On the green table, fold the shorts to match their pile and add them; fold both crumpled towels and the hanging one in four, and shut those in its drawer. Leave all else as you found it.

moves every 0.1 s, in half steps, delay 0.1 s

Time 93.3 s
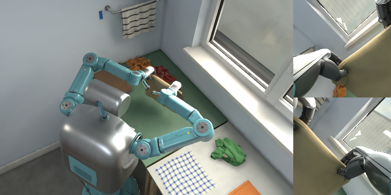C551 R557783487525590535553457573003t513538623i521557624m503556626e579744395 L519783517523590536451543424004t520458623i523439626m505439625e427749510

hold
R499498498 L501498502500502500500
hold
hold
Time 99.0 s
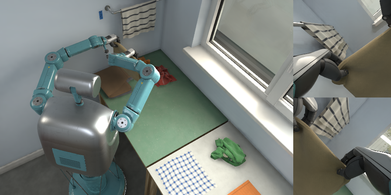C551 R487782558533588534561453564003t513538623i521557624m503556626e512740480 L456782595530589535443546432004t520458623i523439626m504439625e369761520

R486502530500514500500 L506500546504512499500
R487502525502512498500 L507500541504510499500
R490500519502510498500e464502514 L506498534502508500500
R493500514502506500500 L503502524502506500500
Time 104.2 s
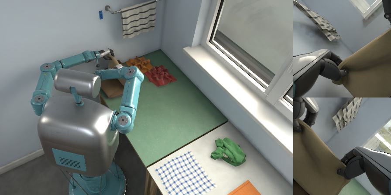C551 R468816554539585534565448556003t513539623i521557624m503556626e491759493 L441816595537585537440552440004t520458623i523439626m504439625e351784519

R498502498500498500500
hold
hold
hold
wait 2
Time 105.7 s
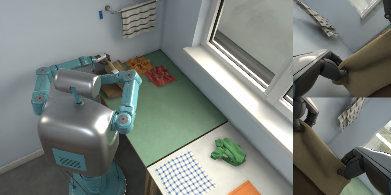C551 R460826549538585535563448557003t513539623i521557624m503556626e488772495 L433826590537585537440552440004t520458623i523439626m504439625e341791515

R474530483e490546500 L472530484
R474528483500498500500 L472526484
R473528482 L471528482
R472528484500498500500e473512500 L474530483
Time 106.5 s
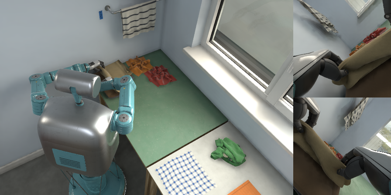C551 R448838542538585536562448559003t513539623i521557624m503556626e479782495 L421838582537585537439552440004t520458623i523439626m504439625e330799508

R471526482497498503500e477516497 L472524484
R474524483497498503500e479516497 L472524484497500503500
R476522485497498503500 L476522485
R481516488 L479518488498500502500
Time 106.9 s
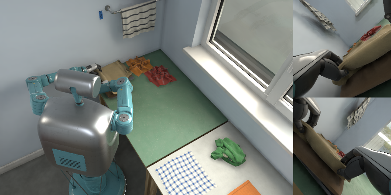C551 R442843538535587535562451561003t513538623i521557624m503556626e474785494 L415842579535587535439550439004t520458623i523439626m504439625e326800505

R483512489498500502500 L486516491498500502500
L491508496498500502500
hold
hold
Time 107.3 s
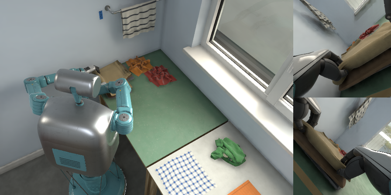C551 R440845536535588534562452561003t513538623i521557624m503556626e473786494 L413844577534587534438549439004t520458623i523439626m504439625e324800504

hold
R496494499t505523490i499488495m501491495e496490501 L496498499t498481492i497517493m500507497
R495486497t503506497i499499499m501502498e492480502 L495490497t497497498i498505497m500499499
R493486495t502487501i500513501m501515500e494480501 L493488497t496516501i498491499m500489500
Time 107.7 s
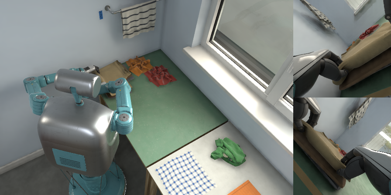C551 R439844536534588534562452562004t514538623i521558624m503557625e472784494 L412844577534588534438548438005t519459623i522439626m504438625e323799504

R495488497t502480501i500517501m501513500e496486501 L495488497t496523502i499486500m500487500
R498490498t501478501i500517501m500516500e498490500 L497490497t497523501i500485500m500488500
R498490498t500488500i500508500m500508500e496490501 L498492498i500492500m500494500
R498492498t500496500i500502500 L498492498t500504500i500498500m500499500
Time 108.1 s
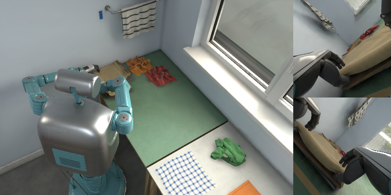C551 R438841536534588534562452562043t515518624i521576626m504574625e471782494 L411842576534588534438548438043t515483624i521424625m504424625e322798504

R498494498t500501500 L500494498t500499500
R500494500i500499500 L500494498
R500494498 L500494498
R497490497500494500500 L495490497
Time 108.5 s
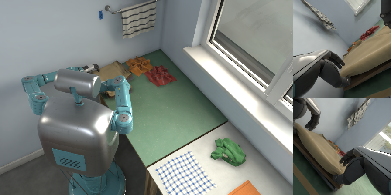C551 R438840535534588534562452562042t515518624i521575625m504575625e471781494 L411840576534588534438548438042t515482624i521425625m504425625e322797504

R492486494500486500500 L493484495
R491476488500476500500 L490476490
R491468478500470500500e536478504 L486468483
R492464467500466500500e540478503 L484464477
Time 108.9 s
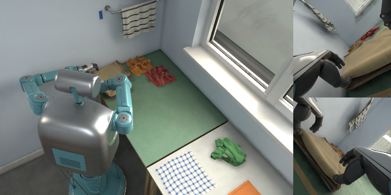C551 R436835533528588539552452571042t515519624i521575625m504575625e475777495 L409835574534588534438548438042t515482624i521425625m504425625e318794502

R496464458500466500500e542474503 L485464473
R502468454500470500500e537468500 L489468472e477476489
R508476453500476500500e528466498 L496474472e481480490
R509482461e512466497 L499482478e488488492
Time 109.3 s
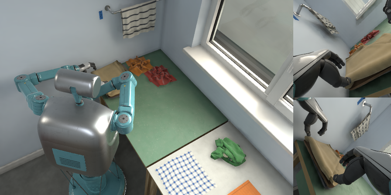C551 R436829524519588545535452580042t515519624i521575625m504575625e483771495 L407829568534588534438548438042t515482624i521425625m504425625e314790499

R508490472498496500500e498468498 L498490484e492496494
R503496487 L500494492e495498497
hold
hold
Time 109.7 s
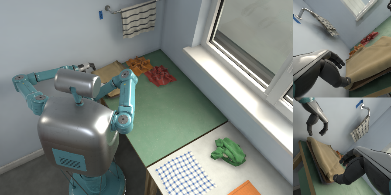C551 R437827520518588544534452581042t515519624i521575625m504575625e483767495 L407827566534588534438548438042t515482624i521425625m504425625e313790498

hold
hold
R513496505t500503500i500498500m500499500e520502499 L508496500498500500500t500498500i500502500m500501500
R530490514498498500500t500507499i500496499m500498499e547500497 L516490500497498503500t501494499i500504499m500502499
R547484524496494501500t500502500i500498500m500499500e564478492 L529484502497496503500t500498500i500502500m500501500
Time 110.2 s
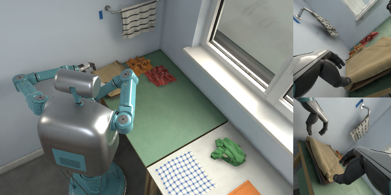C551 R440826521518588544533453582038t516521624i521573625m504574625e487767495 L408826566533588533438547437039t515480624i521427625m504426625e314789500

R559482532494494501500t500498500i500501500e576462484 L536482504497496505500t500501500i500499500
R566480536495492503500e589462475 L540480505495496505500t500502501
R573480539493492504500e593464466 L545482506495494505500i500499500
R575482540492492502500 L547482508495494505500
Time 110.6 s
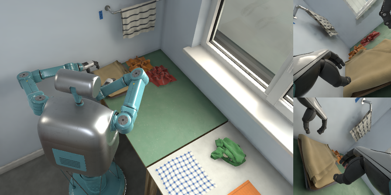C551 R453822529514590540529457586039t515520624i521574625m504574625e505759490 L416822567529590531438543434039t515480625i521426625m504426625e321789506

R573484543492492502500 L545484510493494506500
R571490543491490504500e591494450 L546488512494494508500
R572492545491490504500 L546492514492494508500
R572494545491490504500 L547494518492494508500
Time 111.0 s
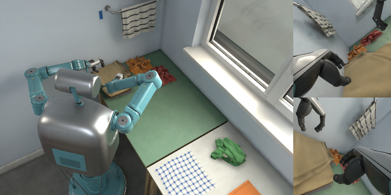C551 R468820538509593535524464590040t515520624i521574625m504574625e523756481 L426820569523593528440536429039t515480625i521426625m504426625e332786512

R572498545490490502500 L545500518491494506500
R570498547488490503500 L546500522491494506500
R571498549488490503500 L548500522492494508500
R571500549486488503500e526494471 L549500524492496508500
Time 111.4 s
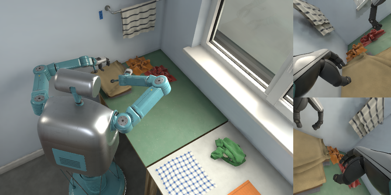C551 R483820548505596527518472594040t515520624i521574625m504574625e534757472 L436820574517596522441528424039t515480625i521426625m504426625e345784518

R569504550486488503500e516490480 L549502524490496509500
R565502549488488503500 L547502524490496509500
R557502544488490503500 L544502523492496508500
R547502536490492502500 L536504521493496506500
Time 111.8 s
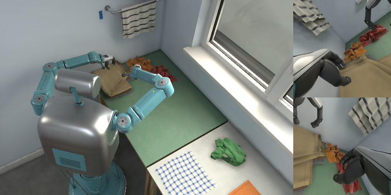C551 R496821558502598518510482598040t515520624i521574625m504574625e536755469 L445820579511598515442518421039t515480625i521426625m504426625e360782520

R533502527494492501500 L524504515495496503500
R518502514 L512502509
hold
hold
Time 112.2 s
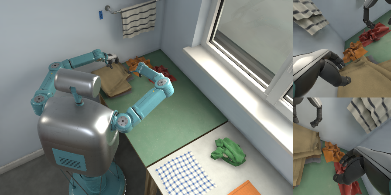C551 R501821561500599515507485599040t515520624i521574625m504574625e536756470 L449821581509599512443515419039t515480625i521426625m504426625e366781521

hold
R500500500
hold
hold
R502500500
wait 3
B501500496
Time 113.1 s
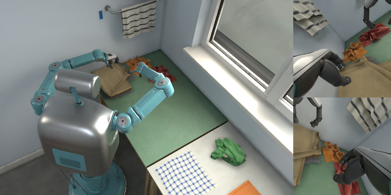C551 R501821561501599515507485599040t515520624i521574625m504574625e536756470 L449821581509599512443515419039t515480625i521426625m504426625e366781521

B506503486
R500502500 B512507471
B518510457
B524512446
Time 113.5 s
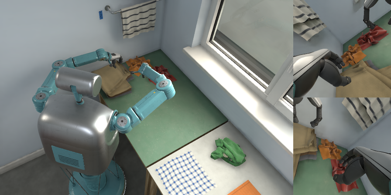C551 R511821559502599515515484598040t515520624i521574625m504574625e539756465 L461821583510599512436515424039t515480625i521426625m504426625e374781530

B527514437
B529515432
B530515430
B529514432
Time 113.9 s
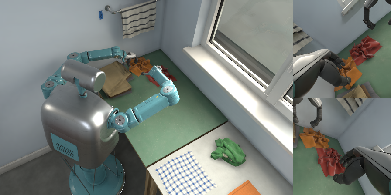C551 R537821551505599515534484593040t515520624i521574625m504574625e544756453 L492821584512599509422515439039t515480625i521426625m504426625e396781550

B527513438
B523512447
B518509458
B512506471
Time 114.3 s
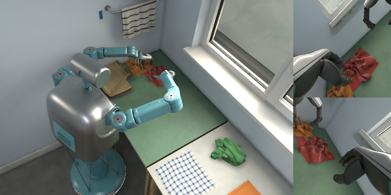C551 R556821541507599514550485585040t515520624i521574625m504574625e547756443 L518821581513599507413515453039t515480625i521426625m504426625e417781564

B505503486
L499498498
R499498498499500498500 L497498500500500500500
hold
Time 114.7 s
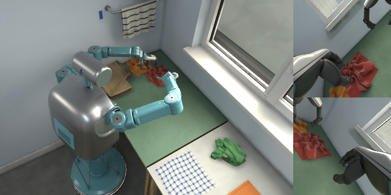C551 R558821538508599513552485584040t515520624i521574625m504574625e547756441 L521821580514599507412515455039t515480625i521426625m504426625e420781565

hold
hold
hold
R491506508498500501500 L495506507498502501500
